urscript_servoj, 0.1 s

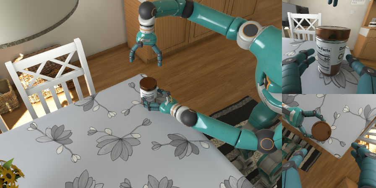R joints 91 94 -37 90 -81 102 -107, 528 -427 210, 12 7 -99, 64 -77 2, 116, tips 0 -67 145, 12 65 147, -12 66 147. L joints 86 1 -45 57 -87 24 -145, 551 -344 62, 18 -97 -17, -98 -19 0, 81, tips 0 53 146, 12 -45 147, -12 -44 147. Torso joints 334. Camera 1017 412 959, -34 -63 -70, -86 51 -5
servoj([1.5937, 1.6380, -0.6475, 1.5651, -1.4085, 1.7825, -1.8628]) # right
rq_move(21) # right
set_thumb([0.000, -0.067, 0.145]) # right
set_index([0.012, 0.065, 0.147]) # right
set_middle([-0.012, 0.066, 0.147]) # right
servoj([1.5091, 0.0155, -0.7904, 0.9905, -1.5208, 0.4218, -2.5334]) # left
rq_move(91) # left
set_thumb([0.000, 0.053, 0.146]) # left
set_index([0.012, -0.045, 0.147]) # left
set_middle([-0.012, -0.044, 0.147]) # left
set_torso([0.334])

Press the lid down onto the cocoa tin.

servoj([1.5441, 1.7310, -0.6205, 1.6377, -1.3343, 1.7596, -1.8559]) # right
set_index([0.012, 0.066, 0.147]) # right
set_middle([-0.012, 0.066, 0.146]) # right
servoj([1.4793, 0.1255, -0.8445, 1.1564, -1.5998, 0.4062, -2.3715]) # left
rq_move(20) # left
set_thumb([0.000, 0.068, 0.146]) # left
set_index([0.012, -0.066, 0.146]) # left
set_middle([-0.012, -0.066, 0.146]) # left
